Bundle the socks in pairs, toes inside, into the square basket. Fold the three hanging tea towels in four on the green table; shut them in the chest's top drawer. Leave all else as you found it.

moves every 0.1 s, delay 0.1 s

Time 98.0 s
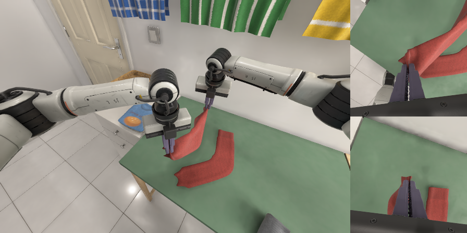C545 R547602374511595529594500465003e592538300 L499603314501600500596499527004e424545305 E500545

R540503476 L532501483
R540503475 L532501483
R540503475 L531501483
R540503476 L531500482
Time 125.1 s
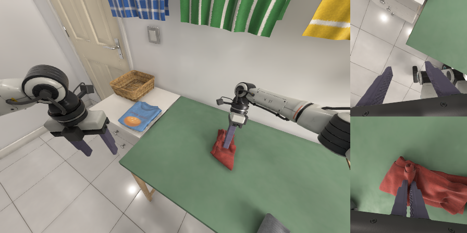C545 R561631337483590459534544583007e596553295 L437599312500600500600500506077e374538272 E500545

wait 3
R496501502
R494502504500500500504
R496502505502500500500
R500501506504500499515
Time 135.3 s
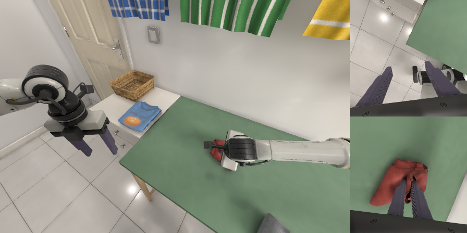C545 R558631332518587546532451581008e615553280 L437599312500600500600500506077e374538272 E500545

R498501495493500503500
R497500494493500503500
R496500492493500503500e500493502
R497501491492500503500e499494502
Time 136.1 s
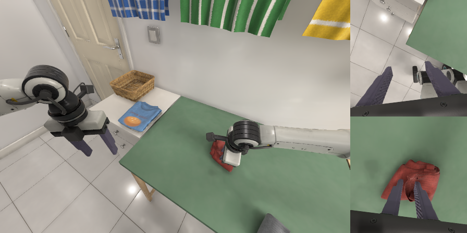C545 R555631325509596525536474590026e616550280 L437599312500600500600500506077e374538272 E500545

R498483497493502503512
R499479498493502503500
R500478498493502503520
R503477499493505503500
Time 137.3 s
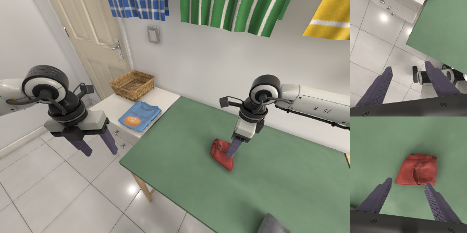C545 R557611324500600500552501585077e619542280 L437599312500600500600500506077e374538272 E500545

B498500492
B496500478
L501500500 B493500463
L501500500500501501500 B491500450
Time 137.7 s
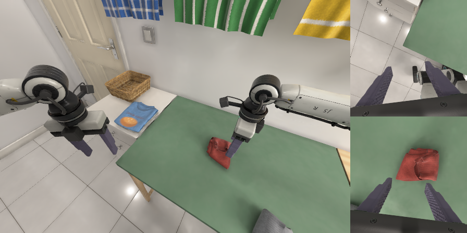C545 R558611324500600500552500585077e619542280 L438599312501600500600499506077e374538271 E500545

R501500499 L501500500 B489501440
R501500499 L501499500500500500500 B487501434
R501500500500501500500 B487501432
L500500500 B487501433
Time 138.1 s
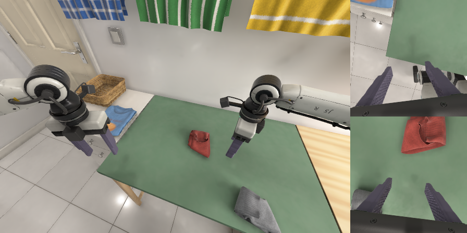C545 R558611324500600500553500585077e619542280 L438599312500600500600500506077e375538272 E500545

B488501438
B490500447
R499500500 B493500458
L499500500 B495500472
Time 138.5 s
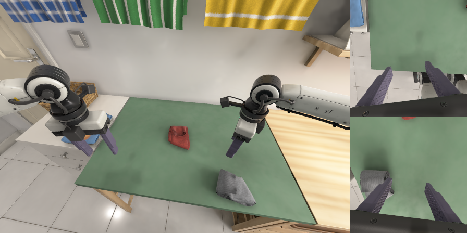C545 R558611324499600500553500585077e619542280 L438599313500600500600500506077e374539272 E500545

B497500487
R498500500500499500500
L499500500
hold
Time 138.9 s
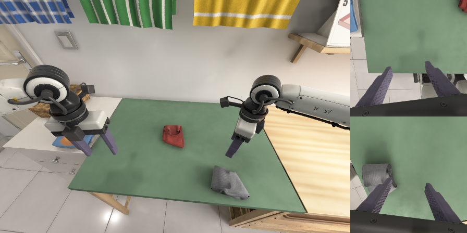C545 R557611324499600500552500585077e619542280 L437599312500600500600500506077e374538272 E500545

hold
hold
R499501498500499500503 L506501505501500500503
R499502495500498499506 L512503510501501500507
R499503493500497499500 L516504513502501500500
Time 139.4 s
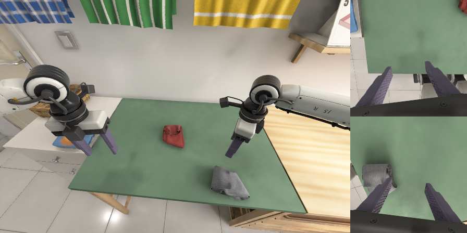C545 R557611323500600500551500586077e619542280 L439599314500600501600500506077e376539275 E500545

R498503492500497500510 L518504515503501500511
R498503492500496500500 L520504517503501500500
R498504491500496500505 L522505518503501500505
R497505490500496500500 L523506519503501500500
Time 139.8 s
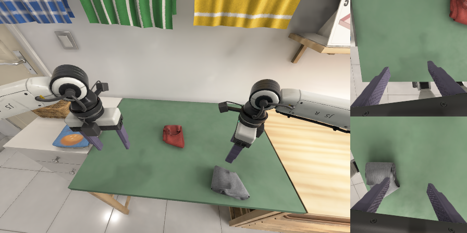C545 R556612320500600500546500589092e619542279 L448601321500600505600500504093e383540283 E500545

R497504490500496500505 L524507520504501499505
R497504489500495500500 L526508521504501499500
R497504489500495500505 L527508522504501500505
R497504489500495500500 L527508523504502500500
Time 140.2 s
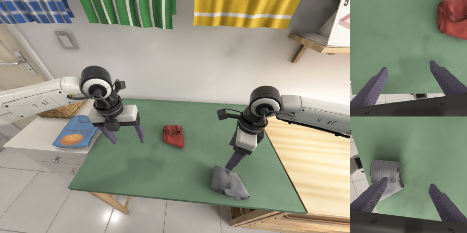C545 R555614315500600500540499592102e620543278 L459605330501600509600499502103e393543291 E500545

R497505489499495500506 L527509523504502500505
R497505488499495500500 L527510522505501500500
R496504488500495501505 L528510522505501500505
R497504489500495501500 L528510522504502500500
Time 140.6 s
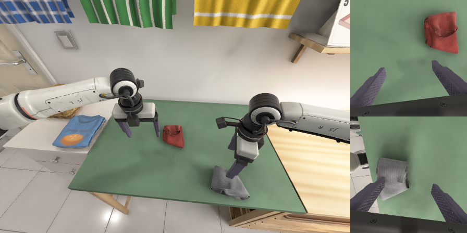C545 R553616310500600500533500594113e621544276 L471609340500599515600500500113e405545298 E500545

R497505489500495500505 L527510522504502499505
R497505489500495500500 L525511522504501499500
R497504489500496500504 L524511521504501500504
R498504490500496500500 L524510520504501500500
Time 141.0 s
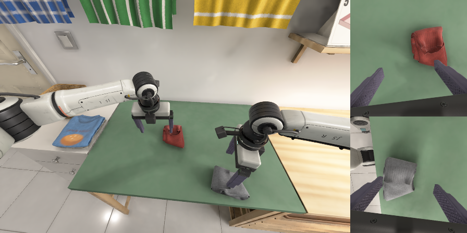C545 R552618305500600500525500597122e621545276 L483614349501598520600500498122e417547303 E500545

R497504491500496500503 L523510519504501500504
R497503492499496500500 L520510516504501500500
R498502492499497500503 L518509515504501500503
R498503493500497500500 L516507514503501499500
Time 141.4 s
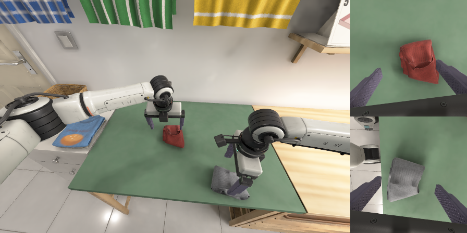C545 R551620301500600500520500598128e621546276 L493618357500597525600500496128e427549305 E500545

R499503494500497500500 L514506512502501499500
L508504506
R500500499 L503501501501500500500
hold
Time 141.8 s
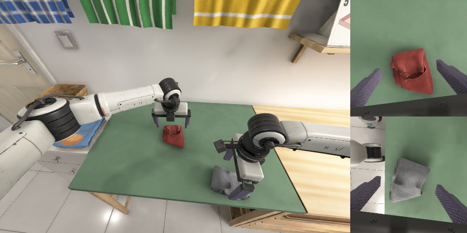C545 R550621299500600500516500599128e621547275 L498621361501596527600500495128e432550305 E500545

hold
L499500501
hold
R500507500 L500506500
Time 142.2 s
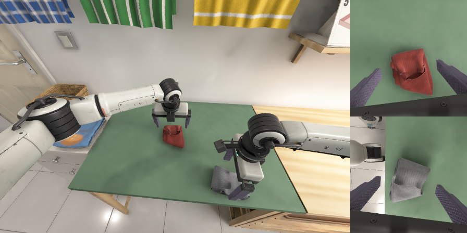C545 R550621299500600500517500599128e621547275 L498621361501596528600500496128e431550305 E500545

R501518500 L500518499
R501526500 L500527499
R501528500 L500529499
R501524500 L500523498
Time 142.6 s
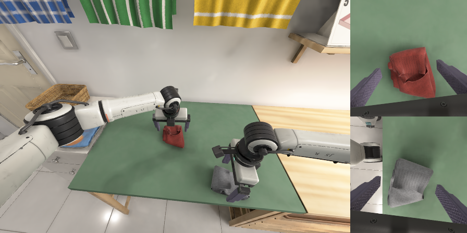C545 R551631299500600499517501599128e621551275 L497631361501596527600500496128e433555304 E500545

R500516499e499504500 L500515499
R500511499e499501501 L500510500
R500510501 L500508500
R500508500 L500506500
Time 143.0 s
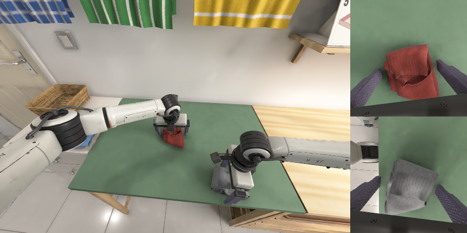C545 R551637299500600500517500599128e620553275 L497636361501596528600500496128e433558304 E500545

R500503500
hold
R500500500501500500487 L500500500500500500487
R500500500
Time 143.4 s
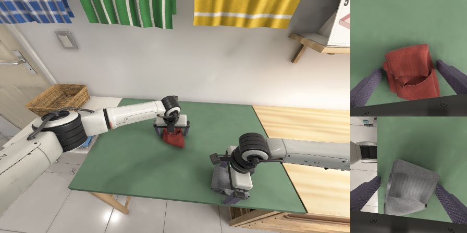C545 R551638299500600500516500599128e620553275 L497637361501596528600500496128e433558304 E500545

hold
hold
hold
hold
R500500500500500500487 L500500500500500500487
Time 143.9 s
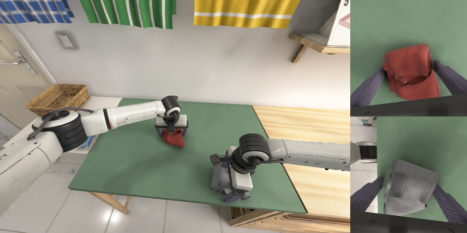C545 R551638299500600501517499599115e620553275 L497637361501596528600500496115e433558304 E500545

hold
R500500500500500500488 L500500500500500500488
hold
R500500500500500500490 L500500500500500500490
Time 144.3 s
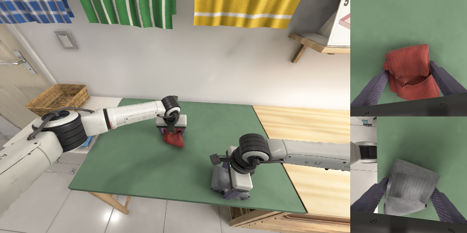C545 R551638299500600501517499599090e620553275 L497637361501596528600500496090e433558304 E500545

R500500500500500500490 L500500500500500500490
R500500500500500500497 L500500500500500500496
hold
hold
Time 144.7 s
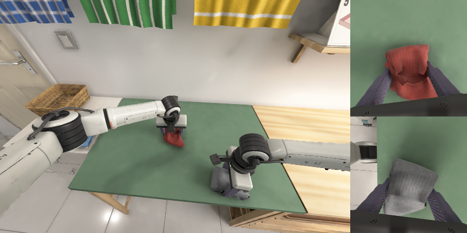C545 R551638299500600501517499599078e620553275 L497637361501596528600500496077e433558304 E500545

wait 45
R500500500500500500490 L500500500500500500490
R500500500500500500490 L500500500500500500490
R500500500500500500490 L500500500500500500490
R500500500500500500494 L500500500500500500490
L500500500500500500497
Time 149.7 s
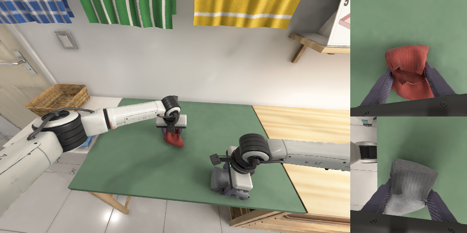C545 R551638299500600501517499599064e620553275 L497637361501596528600500496066e433558304 E500545

hold
R500500500500500500490 L500501500500500500490
R500500500500500500490 L500501500500500500490
R500500500500500500497 L500501500500500500497
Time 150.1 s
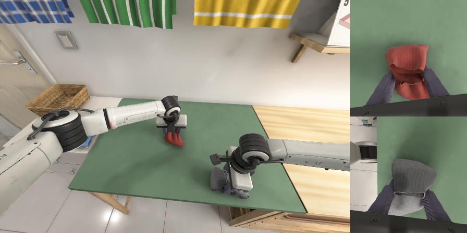C545 R551638299500600501517499599054e620553275 L497637361501596528600500496054e433558304 E500545

hold
hold
hold
R500500500500500500490 L500500500500500500490
